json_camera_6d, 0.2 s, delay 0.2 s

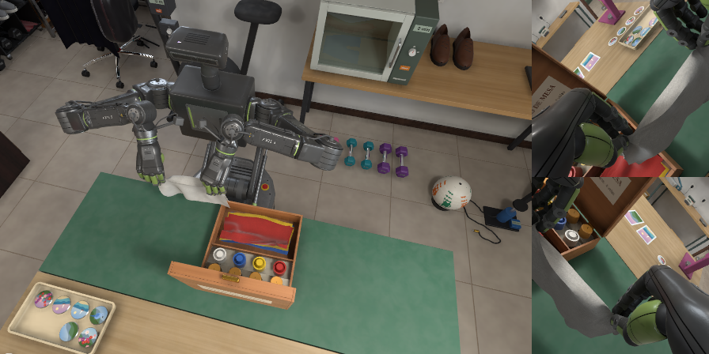R -337 4 1037, -2 54 84, 13 83 -54, 0, tips 14 41 123, 17 54 125, 4 53 125, -13 47 122, -28 49 110. L -165 31 1023, -2 54 84, 52 -71 47, 0, tips 13 -44 122, 23 -53 126, 3 -54 126, -12 -47 122, -28 -49 109. Base. Camera 1864, 1 -54 -84
{"right": {"position": [-0.337, 0.004, 1.037], "rotation": [0.991, -0.101, 0.083, 0.130, 0.833, -0.538], "gripper": 0.000, "thumb": [0.014, 0.041, 0.123], "index": [0.017, 0.054, 0.125], "middle": [0.004, 0.053, 0.125], "ring": [-0.013, 0.047, 0.122], "little": [-0.028, 0.049, 0.110]}, "left": {"position": [-0.165, 0.031, 1.023], "rotation": [-0.854, -0.446, 0.268, 0.520, -0.712, 0.471], "gripper": 0.000, "thumb": [0.013, -0.044, 0.122], "index": [0.023, -0.053, 0.126], "middle": [0.003, -0.054, 0.126], "ring": [-0.012, -0.047, 0.122], "little": [-0.028, -0.049, 0.109]}, "base": [0.000, 0.000, 0.000]}

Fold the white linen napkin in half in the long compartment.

{"right": {"position": [-0.273, 0.014, 1.033], "rotation": [0.991, -0.102, 0.082, 0.131, 0.832, -0.540], "gripper": 0.000, "thumb": [0.019, 0.070, 0.108], "index": [0.020, 0.036, 0.117], "middle": [0.005, 0.045, 0.121], "ring": [-0.013, 0.047, 0.122], "little": [-0.028, 0.050, 0.110]}, "left": {"position": [-0.102, 0.041, 1.019], "rotation": [-0.853, -0.445, 0.271, 0.521, -0.716, 0.465], "gripper": 0.000, "thumb": [0.019, -0.070, 0.108], "index": [0.019, -0.034, 0.117], "middle": [0.005, -0.045, 0.120], "ring": [-0.012, -0.047, 0.122], "little": [-0.028, -0.049, 0.109]}, "base": [0.000, 0.000, 0.000]}
